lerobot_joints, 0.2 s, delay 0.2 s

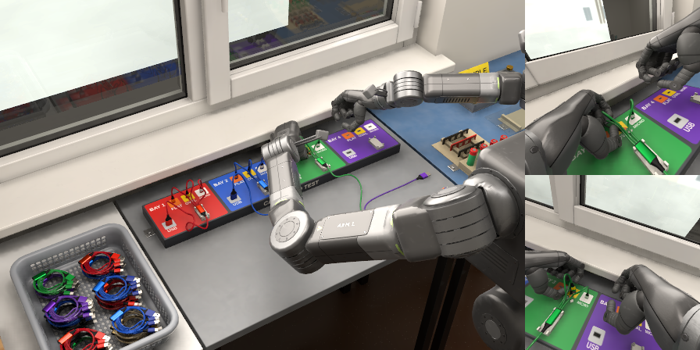R joints 73 24 -81 80 37 -46 77, 638 -7 85, 13 40 -91, 99 0 14, 6, tips 17 32 106, 18 62 108, 6 44 74, -10 41 66, -21 39 59. L joints 54 28 -54 66 80 -29 -2, 657 92 39, 14 -53 -84, -90 28 -33, 6, tips 17 -32 107, 18 -62 108, 6 -44 74, -10 -40 66, -22 -39 60. Torso joints 243. Base. Camera -456 890 1160, 64 -39 -67, -52 -86 0
{"right_j1.pos": 73.1, "right_j2.pos": 23.6, "right_j3.pos": -81.1, "right_j4.pos": 79.9, "right_j5.pos": 37.0, "right_j6.pos": -45.7, "right_j7.pos": 76.7, "right_grip.pos": 6, "right_thumb_x.pos": 17.5, "right_thumb_y.pos": 32.2, "right_thumb_z.pos": 106.3, "right_index_x.pos": 17.8, "right_index_y.pos": 62.0, "right_index_z.pos": 107.8, "right_middle_x.pos": 6.3, "right_middle_y.pos": 43.7, "right_middle_z.pos": 74.1, "right_ring_x.pos": -10.0, "right_ring_y.pos": 40.6, "right_ring_z.pos": 65.8, "right_little_x.pos": -21.0, "right_little_y.pos": 39.4, "right_little_z.pos": 59.4, "left_j1.pos": 53.6, "left_j2.pos": 27.8, "left_j3.pos": -53.7, "left_j4.pos": 66.1, "left_j5.pos": 79.5, "left_j6.pos": -28.6, "left_j7.pos": -1.8, "left_grip.pos": 6, "left_thumb_x.pos": 17.5, "left_thumb_y.pos": -32.0, "left_thumb_z.pos": 106.6, "left_index_x.pos": 18.3, "left_index_y.pos": -61.7, "left_index_z.pos": 108.1, "left_middle_x.pos": 6.5, "left_middle_y.pos": -43.6, "left_middle_z.pos": 74.1, "left_ring_x.pos": -9.8, "left_ring_y.pos": -40.1, "left_ring_z.pos": 65.8, "left_little_x.pos": -21.6, "left_little_y.pos": -38.8, "left_little_z.pos": 59.9, "t1.pos": 243.5, "forward.pos": 0.0, "left.pos": 0.0, "turn_left.pos": 0.0}

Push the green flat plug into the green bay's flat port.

{"right_j1.pos": 73.1, "right_j2.pos": 23.6, "right_j3.pos": -81.1, "right_j4.pos": 79.9, "right_j5.pos": 37.1, "right_j6.pos": -45.7, "right_j7.pos": 76.7, "right_grip.pos": 5, "right_thumb_x.pos": 17.5, "right_thumb_y.pos": 32.4, "right_thumb_z.pos": 106.0, "right_index_x.pos": 17.8, "right_index_y.pos": 61.7, "right_index_z.pos": 107.7, "right_middle_x.pos": 6.2, "right_middle_y.pos": 43.2, "right_middle_z.pos": 73.8, "right_ring_x.pos": -10.0, "right_ring_y.pos": 40.6, "right_ring_z.pos": 65.1, "right_little_x.pos": -20.7, "right_little_y.pos": 39.4, "right_little_z.pos": 59.4, "left_j1.pos": 53.7, "left_j2.pos": 27.3, "left_j3.pos": -54.0, "left_j4.pos": 65.9, "left_j5.pos": 78.3, "left_j6.pos": -28.6, "left_j7.pos": 0.4, "left_grip.pos": 6, "left_thumb_x.pos": 17.5, "left_thumb_y.pos": -32.2, "left_thumb_z.pos": 106.6, "left_index_x.pos": 18.3, "left_index_y.pos": -62.4, "left_index_z.pos": 108.1, "left_middle_x.pos": 5.7, "left_middle_y.pos": -43.3, "left_middle_z.pos": 74.1, "left_ring_x.pos": -9.9, "left_ring_y.pos": -40.1, "left_ring_z.pos": 65.2, "left_little_x.pos": -21.4, "left_little_y.pos": -38.8, "left_little_z.pos": 60.0, "t1.pos": 243.5, "forward.pos": 0.0, "left.pos": 0.0, "turn_left.pos": 0.0}
